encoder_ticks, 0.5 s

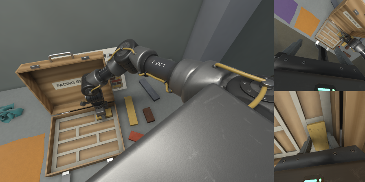R joints 74 4 -121 68 -55 -4 88, 519 -91 35, 0 0 -100, 93 -36 0, 50. L joints 139 16 -133 78 -77 50 140, 565 246 576, 0 0 -100, 0 -100 0, 110. Torso joints 931. Base. Head -37 54. Camera 108 -44 777, 46 -35 -81, -61 -80 0
2889,2095,673,2825,1427,2004,3053,50,3630,2230,538,2940,1167,2621,3638,110,931,0,0,2048,1624,2667

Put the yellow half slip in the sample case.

2891,2105,678,2846,1424,1994,3065,40,3631,2230,539,2941,1167,2621,3639,110,931,0,0,2048,1626,2667
